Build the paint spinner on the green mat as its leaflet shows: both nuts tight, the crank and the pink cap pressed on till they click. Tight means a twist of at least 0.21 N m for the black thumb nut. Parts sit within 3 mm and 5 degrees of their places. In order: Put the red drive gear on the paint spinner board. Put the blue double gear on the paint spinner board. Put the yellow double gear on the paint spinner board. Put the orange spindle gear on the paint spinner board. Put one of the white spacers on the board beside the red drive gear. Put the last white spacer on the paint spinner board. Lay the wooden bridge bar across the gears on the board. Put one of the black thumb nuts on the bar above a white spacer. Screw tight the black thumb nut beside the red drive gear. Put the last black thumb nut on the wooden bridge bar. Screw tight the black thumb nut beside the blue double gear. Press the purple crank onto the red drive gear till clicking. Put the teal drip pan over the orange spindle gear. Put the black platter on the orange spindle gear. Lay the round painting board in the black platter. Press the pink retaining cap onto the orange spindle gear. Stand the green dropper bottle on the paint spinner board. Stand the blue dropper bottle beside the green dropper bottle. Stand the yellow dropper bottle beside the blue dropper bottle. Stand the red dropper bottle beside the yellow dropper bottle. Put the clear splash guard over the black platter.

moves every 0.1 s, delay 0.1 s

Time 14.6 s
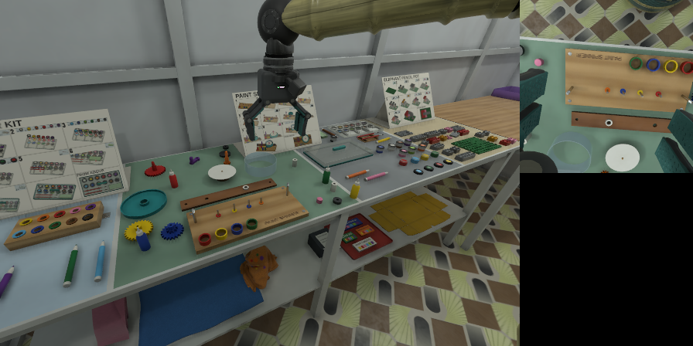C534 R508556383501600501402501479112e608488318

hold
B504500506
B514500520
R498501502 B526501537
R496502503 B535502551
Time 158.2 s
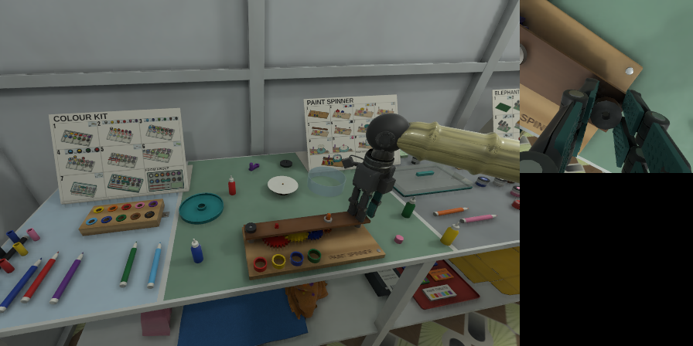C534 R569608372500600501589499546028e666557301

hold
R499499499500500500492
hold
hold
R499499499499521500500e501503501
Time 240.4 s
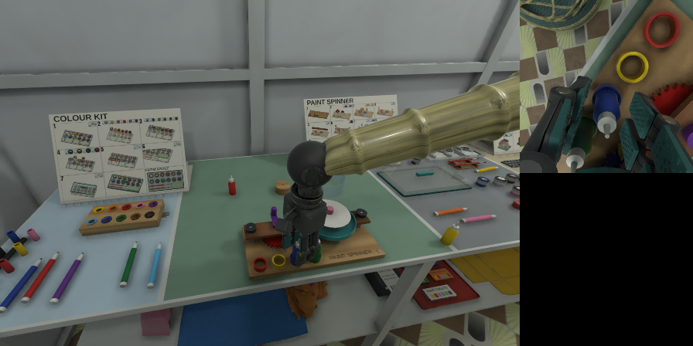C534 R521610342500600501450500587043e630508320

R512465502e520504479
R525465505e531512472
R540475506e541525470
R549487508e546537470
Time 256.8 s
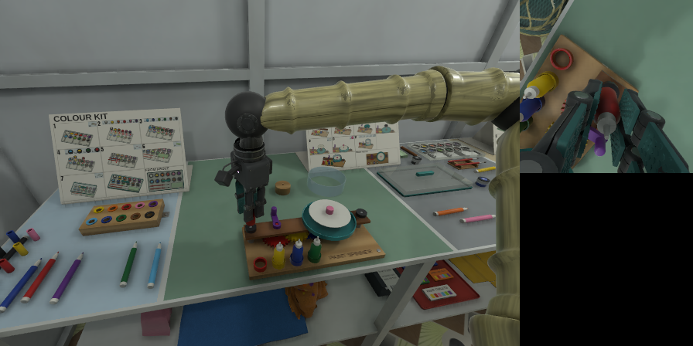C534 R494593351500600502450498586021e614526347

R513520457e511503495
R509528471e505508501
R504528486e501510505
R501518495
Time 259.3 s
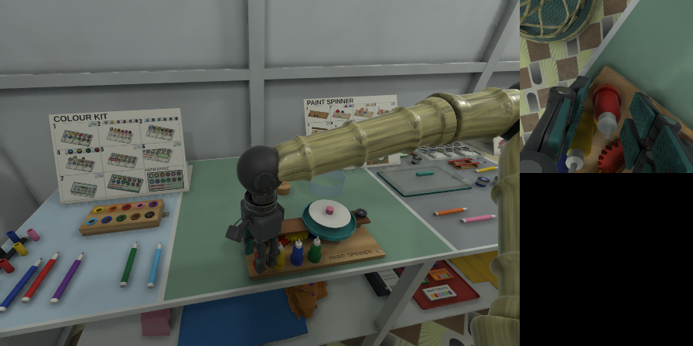C534 R498611338500600501449499586044e616530348

R499486500e501496497
R501473501e504491492
R505462506500499500500e510490487
R511459513500497500488e516493485
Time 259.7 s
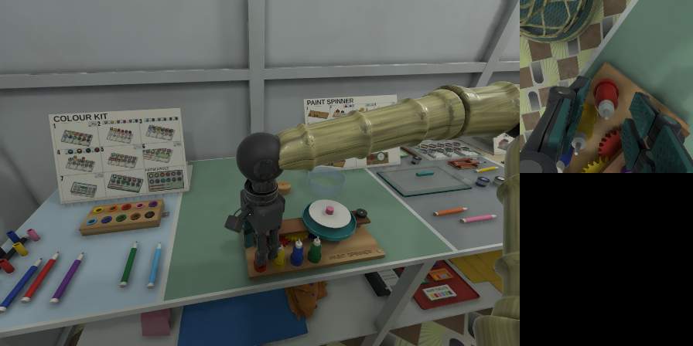C533 R499601339500600501448499586044e618528345

R522469525500494500500e525505484
R532483535500492499500e531515484
R536496540500491499500e531522486
R537503541500490500500e528525487
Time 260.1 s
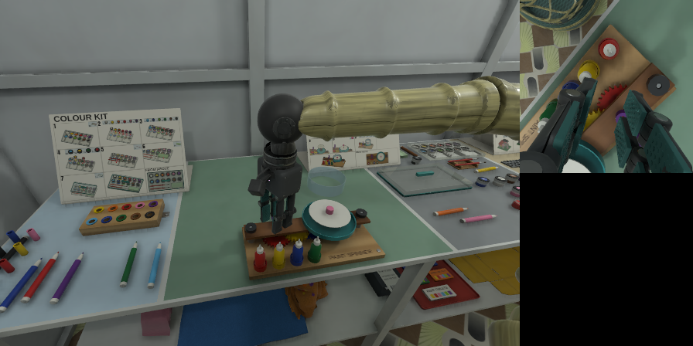C534 R511592352500600501439499580032e630533338

R537506541500490499500e526524488
R537507541501490499500e523521488
R537507541501490499500e521520488
R537507541501490500500
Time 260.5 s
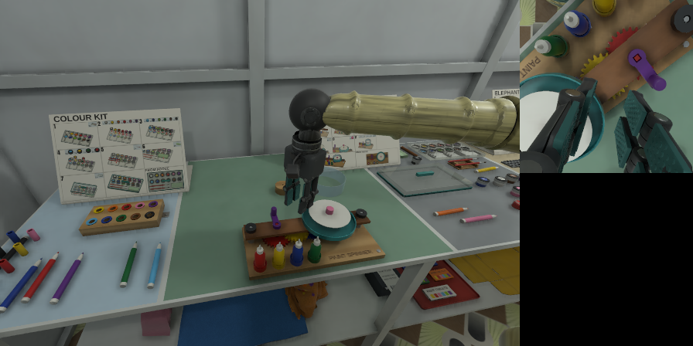C534 R527594370500600500428500569032e641543332

R537507542501490500500
R537507542501490499500
R536507541501490499500e510514494
R536507541501490499500e509514495
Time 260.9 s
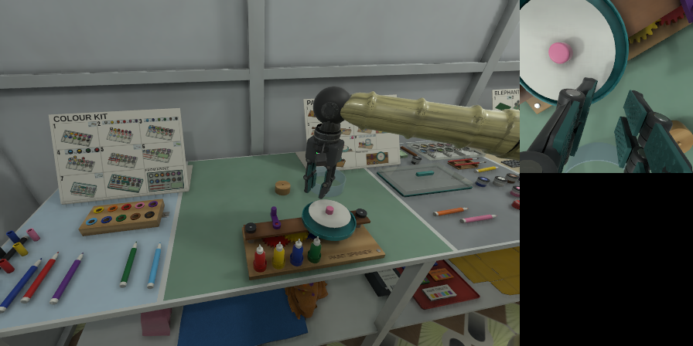C534 R543597388499600500418499558032e647549328

R537507541501490499500e507512496
R537507541501490499500e505509497
R537506541501490499500e503508499
R537507541501490499500e502507500
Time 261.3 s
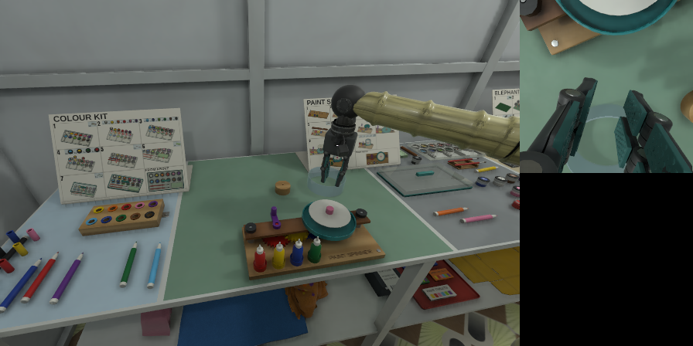C534 R557599403500600500411500546032e649553327

R536510541501490499500e500506502
R534512539501490499500e499505503
R525516529501493499500e499508504
R515519517501496499500e500506502
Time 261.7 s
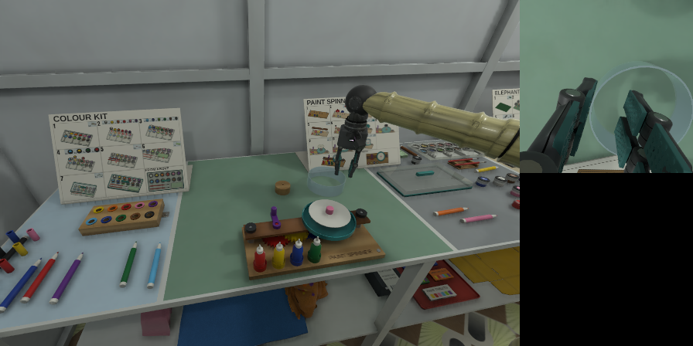C534 R572603420500600500406500533032e649555328

R507513508e501504500
hold
hold
R499500500
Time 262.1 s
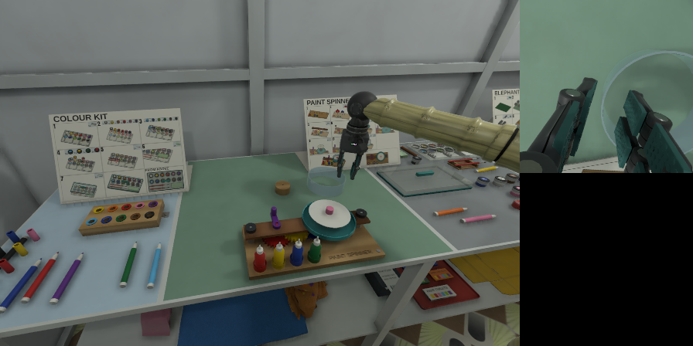C534 R575607423500600501405500531032e649557329

hold
hold
R500504497
R500509495
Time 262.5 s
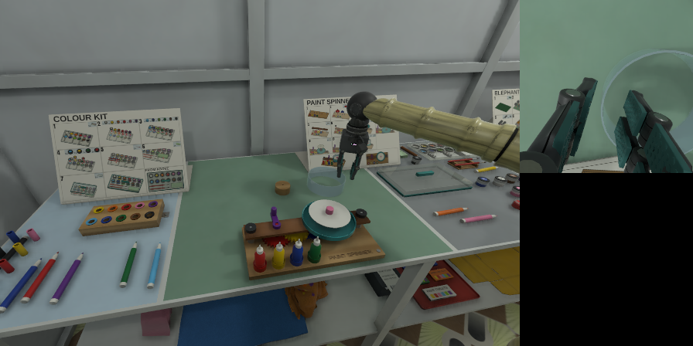C534 R575608423500600501405500531032e649557329

R500515496
R499518499
R500514500
R500507500
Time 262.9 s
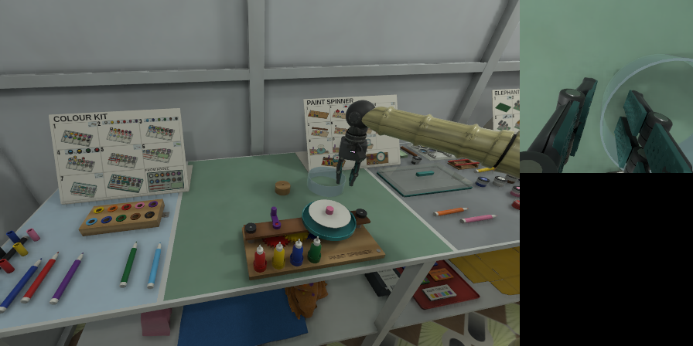C534 R575615422501600501405500531032e650559328

hold
hold
R499500500500500500469
hold
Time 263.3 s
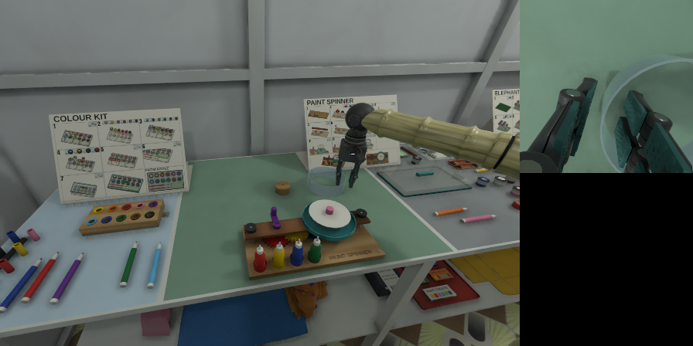C534 R575616422500600501405500531028e650559328

hold
R500499499
hold
hold
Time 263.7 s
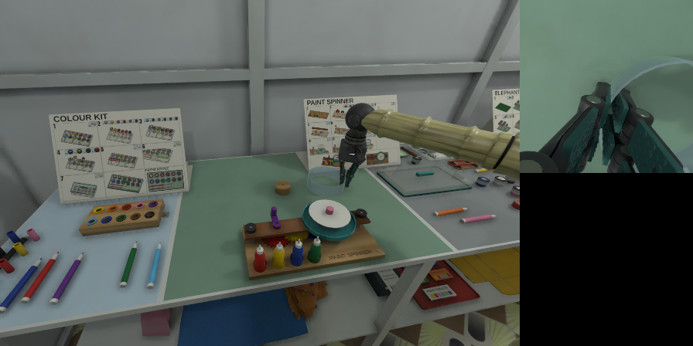C534 R575616422500600501405500531005e650559328

hold
R498485497500499500500
R497469493500498501500
R494458483500495501500e505494492
R492457472500492500500
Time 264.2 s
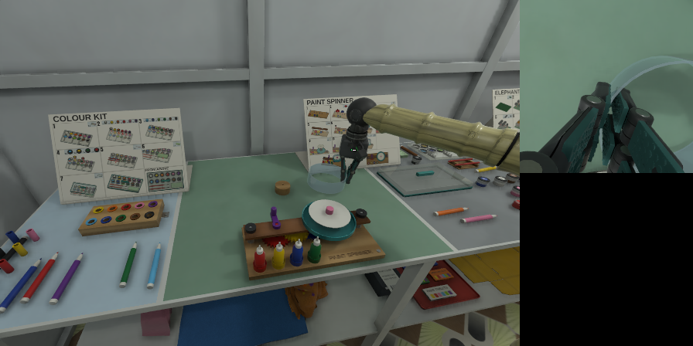C534 R574607420500600501404499529005e651557326

R490462463500490499500
R488467457499489499500
R486473452499487500500
R485478450499486500500e511500484
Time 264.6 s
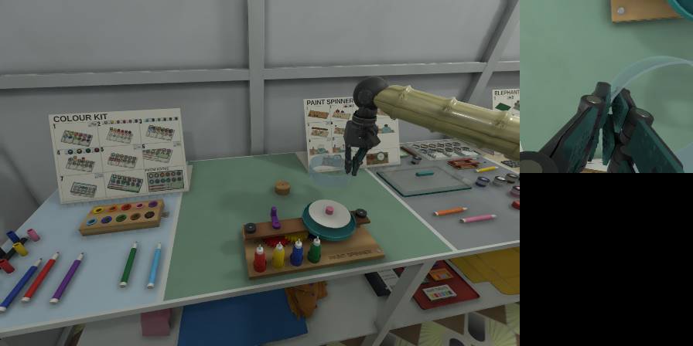C534 R570592403500600502401500514005e656555319

R485483448499486500500e510504486
R485490448498486500500
R486502450498486500500
R487514455499487500500
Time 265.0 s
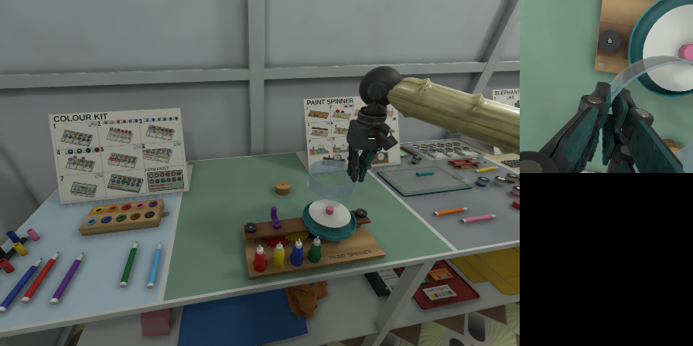C534 R564586384500600502400501495005e659556314

R491525469499491501500
R495528485
R498519495
hold
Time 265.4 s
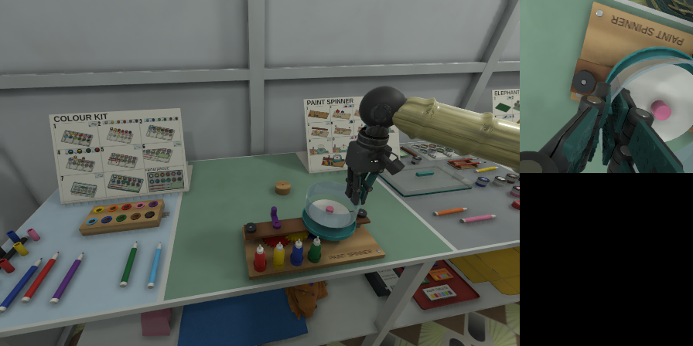C533 R561595371500600501402500482005e663559310

hold
hold
R499503498500499499500
R499507497
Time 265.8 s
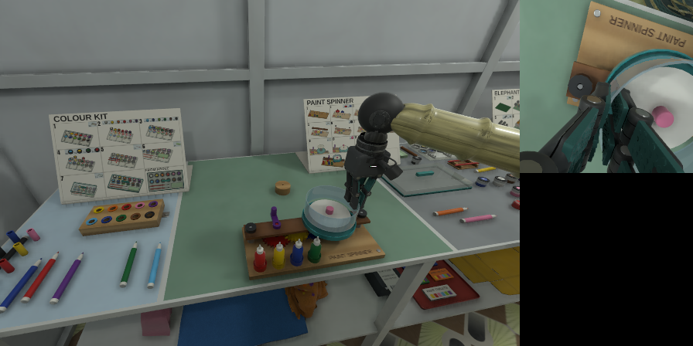C534 R561596370500600501402500482005e663560309

R499508497
R499507499
R499507500
R499507500
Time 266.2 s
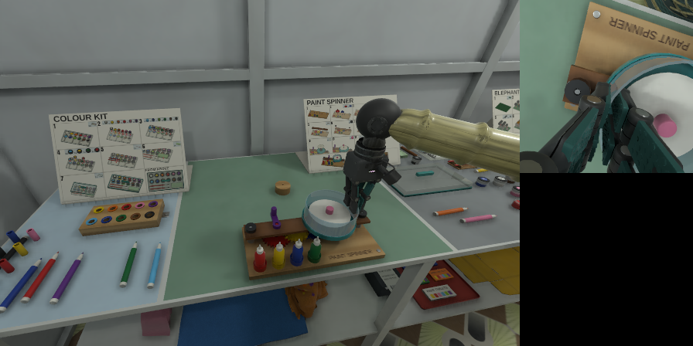C534 R560600369501600501402501481005e663561309

hold
hold
hold
R500500500500500500510
R500500500500500500509
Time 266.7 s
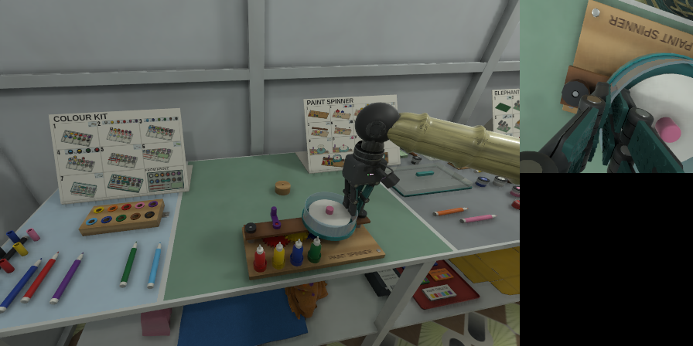C534 R560601369501600501402501481005e663561309

hold
R499500499
R499493499
R500481499
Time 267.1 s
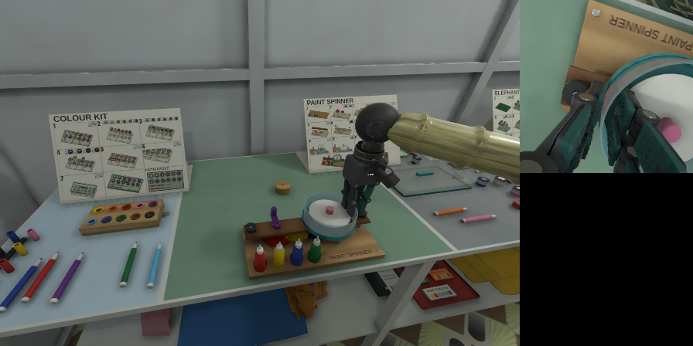C534 R560601369500600500402501481015e663561309

R502469497e501497499
R507459491
R512456485
R517456480
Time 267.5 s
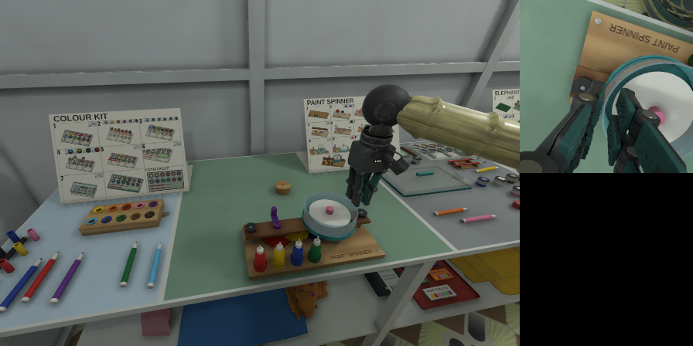C534 R563587367500600501402500481015e664558307

R517463480
R514472483
R509483489499500500500
R504492495
